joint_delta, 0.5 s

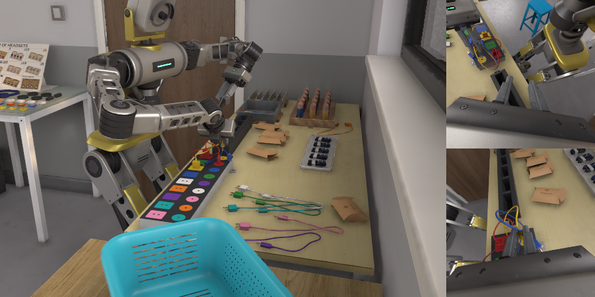R joints 74 42 -90 115 -74 47 -45, 334 12 849, -19 71 -68, 96 26 1, 11. L joints 73 85 -67 136 -49 77 -67, 233 180 950, -28 -60 -75, -91 42 0, 33. Torso joints 331. Base. Camera 1025 -1172 1320, -47 81 -34, 86 50 0

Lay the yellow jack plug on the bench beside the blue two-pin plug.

R493502498497499498492489 L500498500500499500502500
